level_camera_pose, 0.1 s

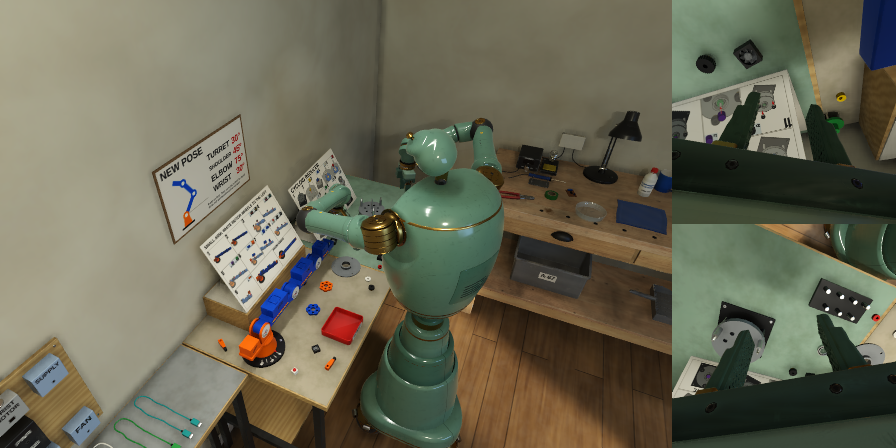R 293 1106 1648, -1 100 0, 14 0 -99, 65. L -48 1224 1548, -26 95 19, -82 -12 -56, 48. Base. Camera 1354, -1 62 79, 100 1 0
R573777662499600500514500401065 L488806637474595519418488444048 B500500500

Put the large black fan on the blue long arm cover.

L494816641465592516439491421048
